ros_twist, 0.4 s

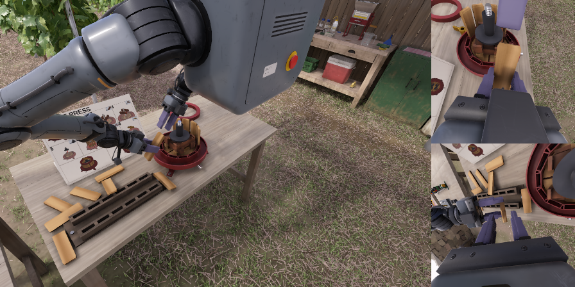R 332 33 1055, 5 59 -81, -7 -81 -59, 34. L 330 98 980, -7 -78 -62, -99 10 -1, 39. Base. Camera -317 476 1610, 49 -60 -63, -73 -68 8

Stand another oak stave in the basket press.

right_twist: {linear: {x: 0.001, y: 0.001, z: -0.001}, angular: {x: 0.00, y: 0.00, z: 0.00}}
right_gripper: {position: 0.034}
left_twist: {linear: {x: 0.018, y: -0.009, z: 0.007}, angular: {x: -0.08, y: 0.02, z: 0.02}}
left_gripper: {position: 0.029}
cmd_vel: {linear: {x: 0.000, y: 0.000}, angular: {z: 0.000}}
